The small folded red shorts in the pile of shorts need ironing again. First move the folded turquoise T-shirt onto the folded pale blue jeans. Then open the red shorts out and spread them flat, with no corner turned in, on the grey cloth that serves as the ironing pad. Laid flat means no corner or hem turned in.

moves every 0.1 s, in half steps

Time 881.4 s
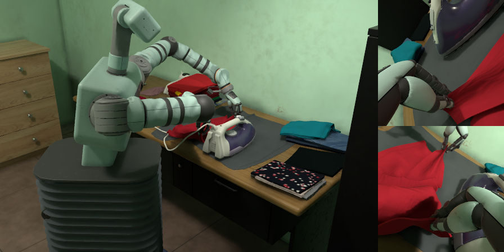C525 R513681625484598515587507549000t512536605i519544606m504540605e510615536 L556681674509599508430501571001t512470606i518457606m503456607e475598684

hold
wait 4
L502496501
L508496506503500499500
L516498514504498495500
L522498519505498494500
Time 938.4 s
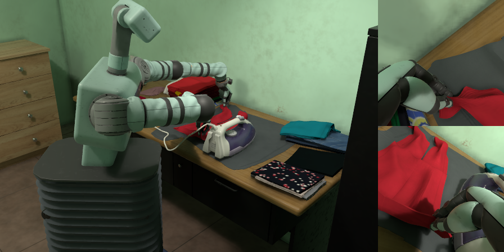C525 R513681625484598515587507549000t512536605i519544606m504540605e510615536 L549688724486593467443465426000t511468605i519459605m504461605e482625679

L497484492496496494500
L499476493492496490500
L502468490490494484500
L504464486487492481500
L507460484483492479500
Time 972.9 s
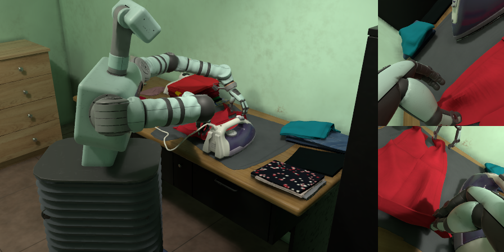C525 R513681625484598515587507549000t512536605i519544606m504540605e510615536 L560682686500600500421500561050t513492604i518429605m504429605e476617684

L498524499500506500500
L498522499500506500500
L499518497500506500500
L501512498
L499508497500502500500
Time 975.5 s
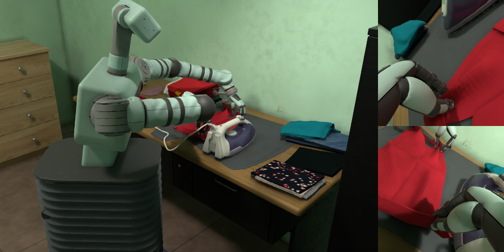C525 R513681625484598515587507549000t512536605i519544606m504540605e510615536 L561689686499600499424500565005t513472605i518454606m504454605e479623681

Lt500494500i500507499m500505500
Lt500493500i500507498m500505500
Lt500497499m500506499
Ri495467479 Li499503499m500507499
Lt502477492i498513495m500508496
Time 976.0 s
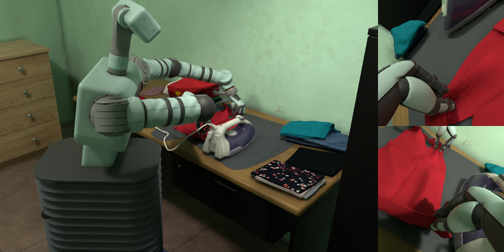C525 R513681625484598515587507549000t512536605i519544606m504540605e510615536 L561689686499600499424500565003t513474606i518457606m504458607e479623681

Lt504461481i497523488m501512492
Lt507451469i496530481m501515489
hold
hold
L498496499i496531480
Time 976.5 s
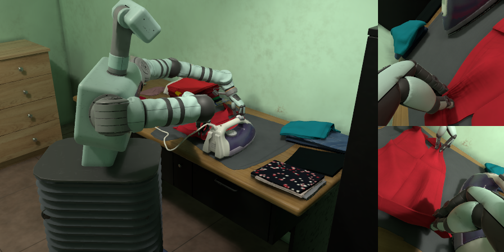C525 R513681625484598515587507549000t512536605i519544606m504540605e510615536 L561689686499600499424500565001t513470606i518457606m503458606e479623681

hold
hold
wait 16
L497490497503500497500
L496484494504500495500
L496476494507500494500
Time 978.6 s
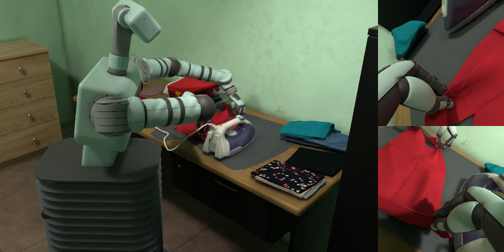C525 R513681625484598515587507549000t512536605i519544606m504540605e510615536 L561688686501600501424500565001t513470605i518457606m503457606e477622682

L494468493510500493500
L493462490513500491500
L492458488515500487500
L492456488518502484500e473452512
L491458487519502482500e473452510
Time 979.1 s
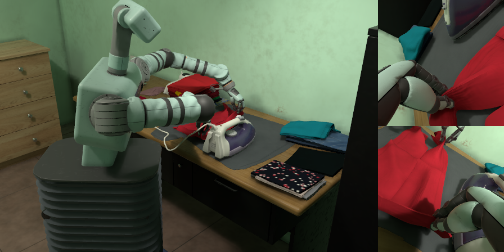C525 R513681625484598515587507549000t512536605i519544606m504540605e510615536 L560678684511598514424500565001t513470605i518457606m503457606e470611686

L491462487519500482500
L492470488518500484500
L493478490514500489500
L495484491508500493500
hold
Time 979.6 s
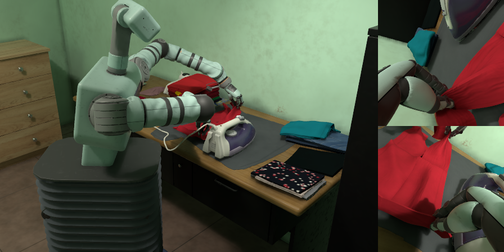C525 R513681625484598515587507549000t512536605i519544606m504540605e510615536 L559672682524593528424500565001t513470605i518457606m503457606e465602688

hold
hold
hold
hold
hold
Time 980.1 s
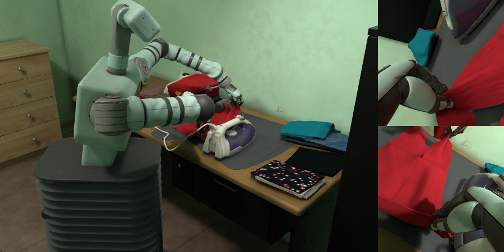C525 R513681625484598515587507549000t512536605i519544606m504540605e510614536 L559671682524593528424500565001t513470605i518457606m503457606e464602688

hold
hold
hold
hold
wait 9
L502496495500506500500
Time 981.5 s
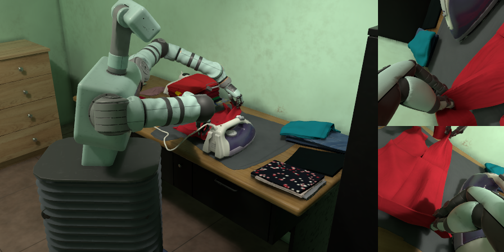C525 R513681625484598515587507549000t512536605i519544606m504540605e510614536 L559671682524593528424500565001t513470605i518457606m503457606e464602688

L507500490501512498500
L513504486501518498500
L517508482500526500500
L522510477500530500500
Ri495467479 L523510478500532500500
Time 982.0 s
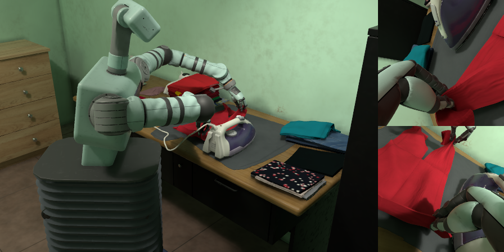C525 R513681625484598515587507549000t512536605i519544606m504540605e510615536 L564674677530593522441500581000t513470605i518457606m503457606e469610687

L520512481500526500500
L516516485500520500500
L510520492499514502500
L503522497498510504500
L498520499498508504500
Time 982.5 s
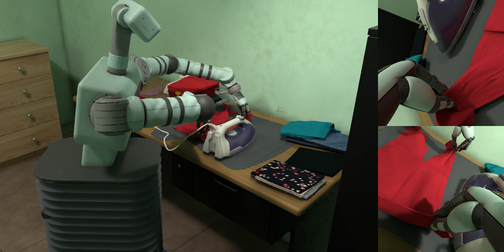C525 R513681625484598515587507549000t512536605i519544606m504540605e510614536 L568681675531594515454500589000t513470605i518456606m503457606e475619683

L493514501499506502500
L485508504501506503500
L478504505498506504500
L475502506498506504500
L475502506498506504500
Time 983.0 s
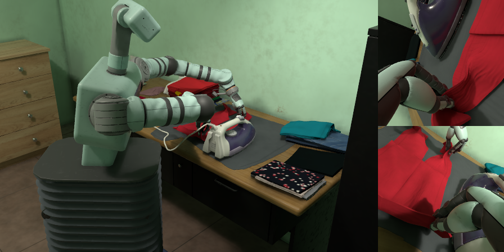C525 R513681625484598515587507549000t512536605i519544606m504540605e510614536 L563684677529595512460500592000t513470605i518456606m503457606e475621683

L473502505
L473502505498502504500
L474500504498502504500
L474498504498502504500
L474498504498500505500
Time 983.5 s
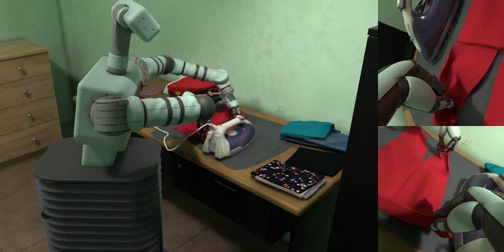C525 R513681625484598515587507549000t512536605i519544606m504540605e510614536 L557685678526596510462501592000t513470605i518456606m503457606e471620685

L477498503
L482498501499500502500
L487498500499500502500
hold
L496496498
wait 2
Lt506458474i496528483m501514491
